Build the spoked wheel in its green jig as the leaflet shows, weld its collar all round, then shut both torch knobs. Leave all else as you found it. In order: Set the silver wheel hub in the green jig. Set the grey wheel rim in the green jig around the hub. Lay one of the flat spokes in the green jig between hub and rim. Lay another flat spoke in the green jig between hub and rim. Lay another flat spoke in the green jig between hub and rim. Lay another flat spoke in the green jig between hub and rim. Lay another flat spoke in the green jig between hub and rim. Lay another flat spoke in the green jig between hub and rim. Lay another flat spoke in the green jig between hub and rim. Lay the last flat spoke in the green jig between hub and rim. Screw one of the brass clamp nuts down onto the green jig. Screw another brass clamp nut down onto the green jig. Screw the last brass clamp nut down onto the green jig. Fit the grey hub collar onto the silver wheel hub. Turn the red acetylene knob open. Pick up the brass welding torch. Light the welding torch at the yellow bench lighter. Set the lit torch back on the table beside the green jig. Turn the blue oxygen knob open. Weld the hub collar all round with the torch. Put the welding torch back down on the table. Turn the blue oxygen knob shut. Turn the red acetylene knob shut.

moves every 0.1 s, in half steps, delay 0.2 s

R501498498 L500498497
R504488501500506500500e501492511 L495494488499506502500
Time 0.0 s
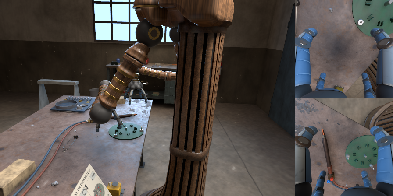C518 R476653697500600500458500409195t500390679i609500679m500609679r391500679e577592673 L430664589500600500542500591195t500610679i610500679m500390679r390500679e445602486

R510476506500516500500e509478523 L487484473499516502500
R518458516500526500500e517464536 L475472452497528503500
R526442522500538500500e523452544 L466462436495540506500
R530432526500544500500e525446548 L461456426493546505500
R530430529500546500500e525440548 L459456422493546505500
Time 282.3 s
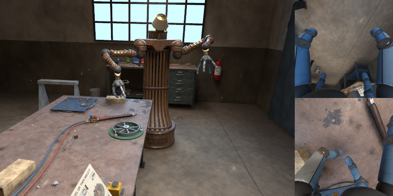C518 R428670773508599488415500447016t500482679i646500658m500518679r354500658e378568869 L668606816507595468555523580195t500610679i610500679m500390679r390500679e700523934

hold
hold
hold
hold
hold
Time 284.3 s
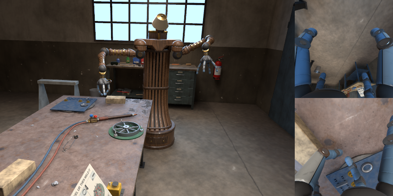C518 R379673801504599486403501476016t500482679i646500658m500518679r354500658e367568906 L668606816507595468555523580195t500610679i610500679m500390679r390500679e699523935

R386506565499520502500e498506554
R387508563499520502500
R387506563502520501500
R388506562502520501500e501510530
R399512555500518503500e500514524
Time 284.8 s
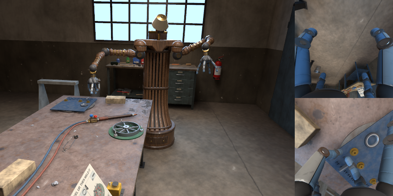C518 R347676819502599486400501495016t500482679i646500658m500518679r354500658e367570923 L668606816507595468555523580195t500610679i610500679m500390679r390500679e699524935

R414518547500516503500e501518514
R451532529e500524500
R485542511e499526492
R500536503
R503522500
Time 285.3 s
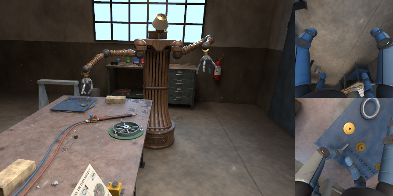C518 R325682831500599486400501507016t500482679i646500658m500518679r354500658e367575929 L668606816507595468555523580195t500610679i610500679m500390679r390500679e699522935

R502506501
R503500503
R503498503500502500500
hold
hold
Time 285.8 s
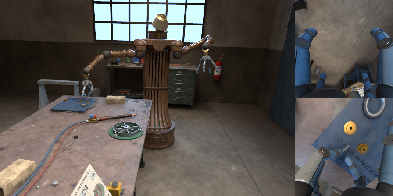C518 R325687831499599486400500508016t500482679i646500658m500518679r354500658e367579928 L668606816507595468555523580195t500610679i610500679m500390679r390500679e699523935

hold
hold
hold
R503496503
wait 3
R502514501500502500500 Le497508500
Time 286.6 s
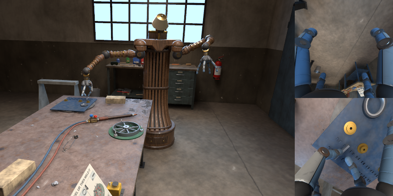C518 R325687831499599486400500508016t500482679i646500658m500518679r354500658e367579928 L668606816507595468555523580195t500610679i610500679m500390679r390500679e699523935

R500532500
R500536500500502500500
R499528502
R502524504
R503514503499500502500
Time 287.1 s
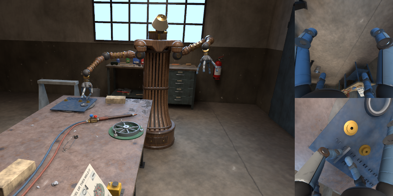C518 R325693830499599487400500510016t500482679i646500658m500518679r354500658e367583927 L668606816507595468555523580195t500610679i610500679m500390679r390500679e699524935

R502506501
hold
R502498501
Rt500503500m500497500
Rt500505500m500495500
Rt500505500
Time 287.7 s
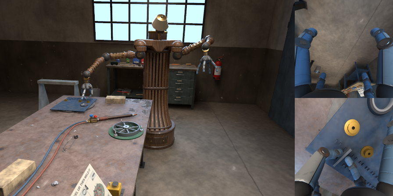C518 R325697831499599486400500510016t500482679i646500658m500517679r354500658e368586927 L668606816507595468555523580195t500610679i610500679m500390679r390500679e699524935

Rt500505500m500495500
Rt500505500m500495500
Rt500500499m500497500
Rt500509494i498500501m500485491r503500503
Rt500519487i495500504m500472479r508500506
